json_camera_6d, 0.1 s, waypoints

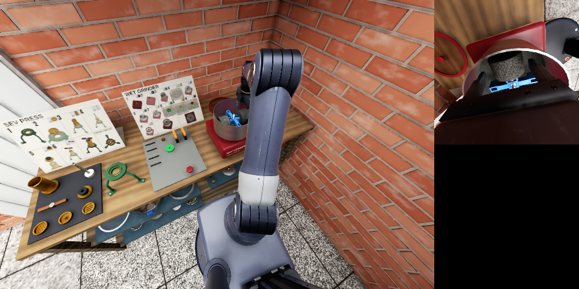R 144 -186 796, -1 58 81, 45 73 -51, 92. Base. Camera 757, 0 -58 -81
{"arm": {"position": [0.144, -0.186, 0.796], "rotation": [0.891, -0.368, 0.267, 0.455, 0.727, -0.515], "gripper": 0.092}, "base": [0.000, 0.000, 0.000]}

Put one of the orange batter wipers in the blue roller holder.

{"arm": {"position": [0.114, -0.205, 0.763], "rotation": [0.841, -0.438, 0.317, 0.541, 0.686, -0.487], "gripper": 0.092}, "base": [0.000, 0.000, 0.000]}
